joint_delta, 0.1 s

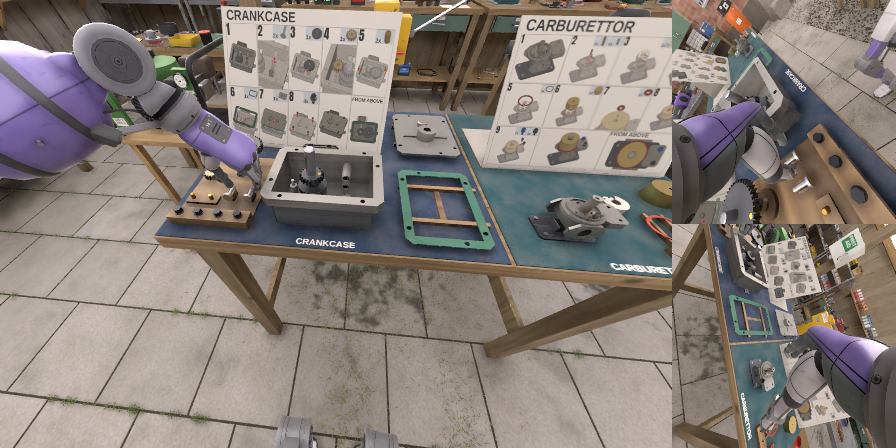R joints 80 137 -31 129 -47 46 137, 348 -385 243, 27 -32 -91, 76 65 0, 96, tips 15 -12 123, 21 106 124, 4 106 125, -13 107 122. L joints 100 64 -58 106 99 -78 -54, 499 238 57, 20 16 -97, -4 99 15, 20, tips 15 -22 124, 15 -71 125, 6 -44 74, -10 -40 66. Torso joints 341. Base. Camera 186 10 352, 63 8 -77, 13 -99 0

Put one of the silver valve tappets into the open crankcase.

Rt500500500 L478502495502489520492501t500500500i500500500m500500499r500500500
